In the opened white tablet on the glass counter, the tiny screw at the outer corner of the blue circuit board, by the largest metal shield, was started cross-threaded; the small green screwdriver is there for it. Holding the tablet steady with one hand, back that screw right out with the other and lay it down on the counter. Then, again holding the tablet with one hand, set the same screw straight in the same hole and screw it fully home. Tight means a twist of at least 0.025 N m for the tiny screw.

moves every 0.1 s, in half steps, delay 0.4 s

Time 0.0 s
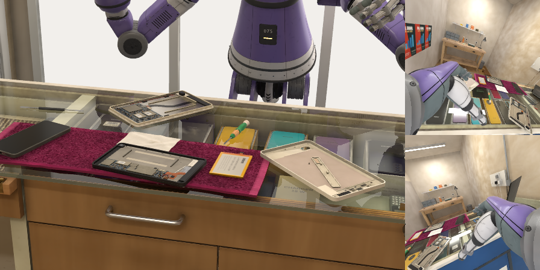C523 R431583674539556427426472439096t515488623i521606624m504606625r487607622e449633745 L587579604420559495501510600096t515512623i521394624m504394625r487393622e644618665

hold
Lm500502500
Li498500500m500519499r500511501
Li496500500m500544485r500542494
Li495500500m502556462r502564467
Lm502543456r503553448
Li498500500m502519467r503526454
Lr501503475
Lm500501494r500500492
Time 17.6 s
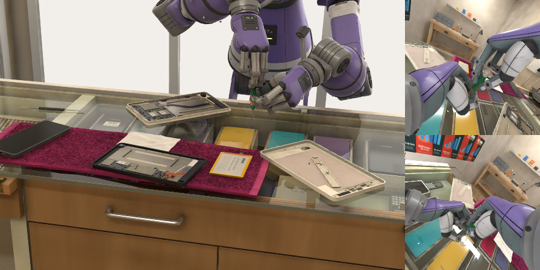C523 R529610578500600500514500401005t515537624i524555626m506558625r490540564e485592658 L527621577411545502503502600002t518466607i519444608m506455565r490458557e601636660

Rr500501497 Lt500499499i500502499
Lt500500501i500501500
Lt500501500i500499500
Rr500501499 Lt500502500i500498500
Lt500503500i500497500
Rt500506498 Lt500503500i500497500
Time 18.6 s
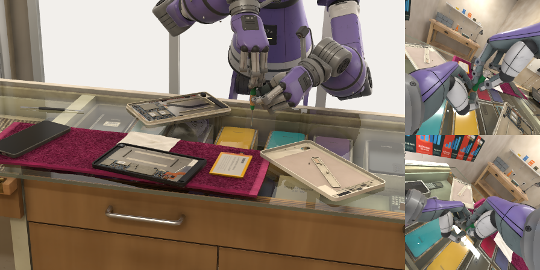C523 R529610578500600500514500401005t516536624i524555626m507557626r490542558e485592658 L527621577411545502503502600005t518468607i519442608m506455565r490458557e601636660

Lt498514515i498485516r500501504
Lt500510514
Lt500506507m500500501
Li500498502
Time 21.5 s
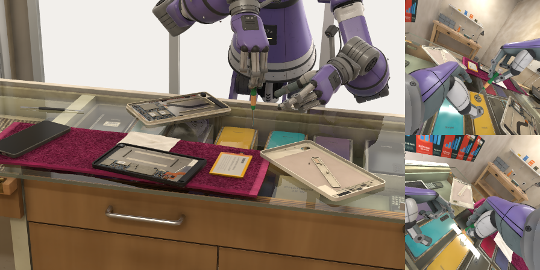C523 R529610578500600500514500401005t516536625i524555626m507557626r490542559e485592658 L545622584411545502503502600047t515496623i515410624m506456574r490460566e614639667

R500518502494500502500r500500501
R500526502494500502500i499499500
R500528500494500502500t500503499m499498499r500500501
R500528500494500502500
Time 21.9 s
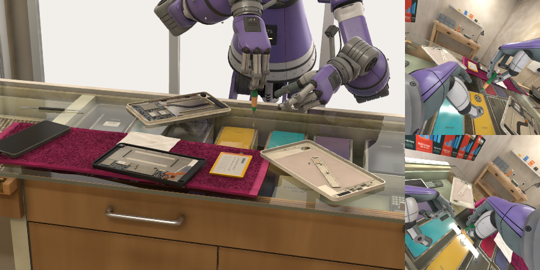C523 R530611578498600499514499401005t516536624i524555626m507557626r490541560e486592657 L545622584411545502503502600047t515496623i515410624m506456574r490460566e614639667

R498528502494500502500t501503499r500500501e486516508 L500500500
R498526502494500500500m500499499
R500526502494500500500
R500528502494500502500
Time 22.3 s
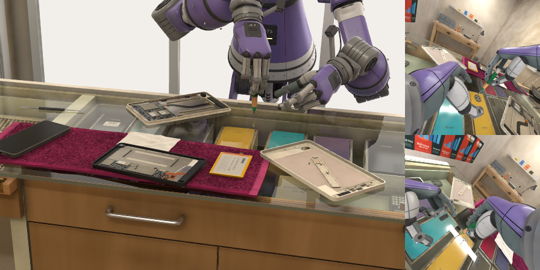C523 R530615578497600494514495401005t515536624i524555626m506556625r490541561e484596658 L545622584411545502503502600047t515496623i515410624m506456574r490460566e614639667

R500524502494500502500
R500522502494500502500
R500516500
hold
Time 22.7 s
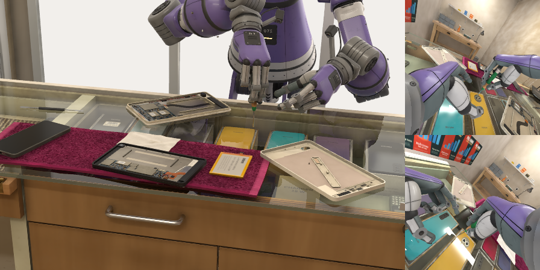C523 R530619578496599489515490402005t515536624i524555626m506556624r490541562e482599660 L545622584411545502503502600047t515496623i515410624m506456574r490460566e614639668

hold
hold
R490490502500508500500t501506499i499497499m500498500
R480472506500518500500r500500498
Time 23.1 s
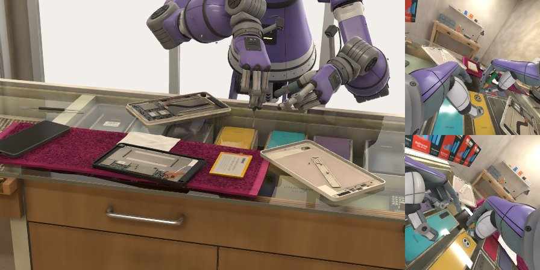C523 R530622578495599486515487402004t515537624i524555626m506556624r490541562e481602661 L545622584411545502503502600047t515496623i515410624m506456574r490460566e614639668

R462460515500528500500t501506498i499496498m500497499r500500497
R442462523500534500500t501505499
R430468527500536500500t500504499i500496499m500498499r500501499
R426476529500536500500 L498500500
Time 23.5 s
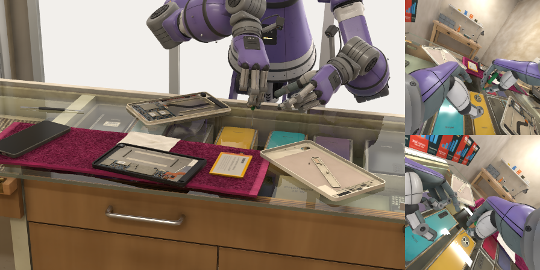C523 R529621578494599486511487401003t515538624i524555626m506556625r490541562e481602661 L545622584411545502503502600047t515496623i515410624m506456574r490460566e614639668

R424482531502538500500t500505498m500498499e464492513 L490500500496496494500
R424488529502538500500t500507498i499496499m500497499r500500499 L478498502490492488500
R422490529502536500500 L464496505486490480500
R422494531500536500500 L454496507484488474500
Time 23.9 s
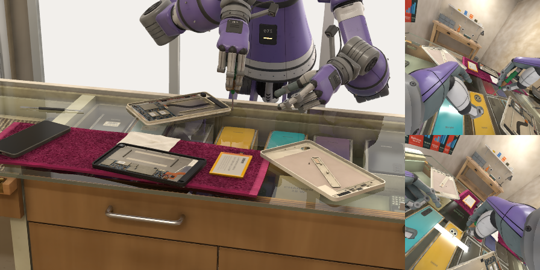C523 R517613583491599487488486402003t516538624i524554626m506556625r490542559e476600662 L545622584411545502503502600047t515496623i515410624m506456574r490460566e614639668

R422496529500538500500 L452494505482486470500
R422498529502538502500 L450496507482486470500
R424500529502536502500 L452496505482486472500
R424504529500536500500e470498518 L452496505482486472500e466492486
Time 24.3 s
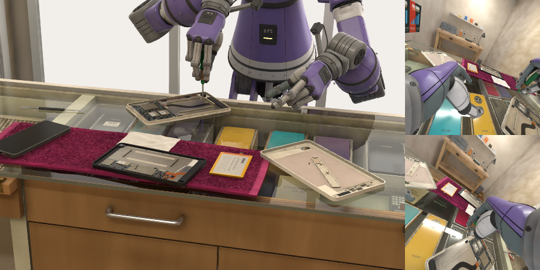C523 R500611589489599490462487408002t516538624i524554626m506556625r490542558e469599665 L540622584416554493498510600047t515496623i515410624m506456574r490460566e612640667

R422508529500538500500t500505498e468498520 L450496507482486472500e476484478
R424512529502536500500m500498499e468494520 L450496507482488472500e478478472
R426518529502536500500t500504499e460482523 L450498505482488472500e474476472
R428524527500536502500i499497499r500500501e456472527 L450498505480486470500e470472470
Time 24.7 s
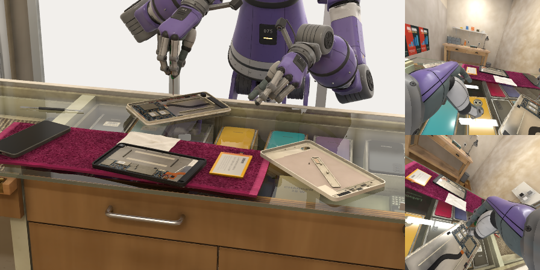C523 R484610595486599494439487422002t516538624i524554626m506556625r490542558e463600669 L530622584431568477492524597047t515496623i515410624m506456574r490460566e603640665

R444530521500530502500e468478520 L450498505480486470500e464472473
R468532512500522500500e484492510 L450500505482486472500e454476479
R486520504500512500500 L450500505482486472500
L450500507482486470500
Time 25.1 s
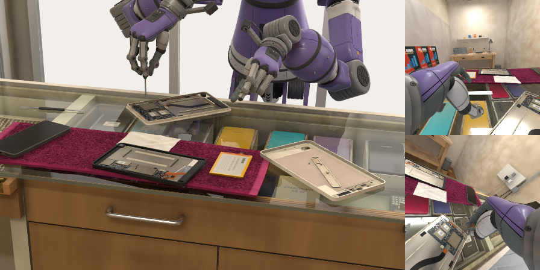C523 R468613601485599498420487441002t516538624i524553626m506556625r490542558e456598673 L520621585449577462489539592047t515496623i515410624m506456574r490460566e598636660

L448502507482486470500
L450502505482486472500
R500500500 L450502505482488472500e444466491
L450504505482488472500e446456487
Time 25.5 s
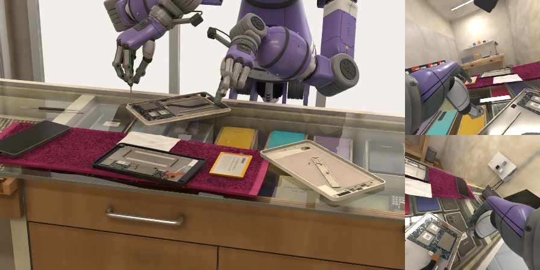C523 R462618604485599500413486452002t515538624i524553626m506556625r490542559e451596676 L511621585470579446490553584047t515496623i515410624m506456574r490460566e589631656

L450506505482486472500e442450489
L450508505482486472500e436452497
L460508505486490476500e446458501
L474510502490492484500e462468503
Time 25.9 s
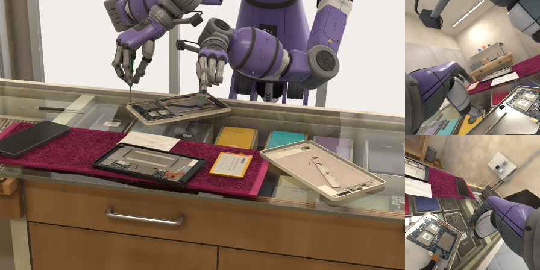C523 R462618604485599500413486452002t515538624i524553626m506556625r490542559e451596676 L501621586492575434495566575047t515496623i515410624m506456574r490460566e575626655

L488510500494496492500e480478500
L496512500e494488498
L498510500e500492496
L500508500e502494494
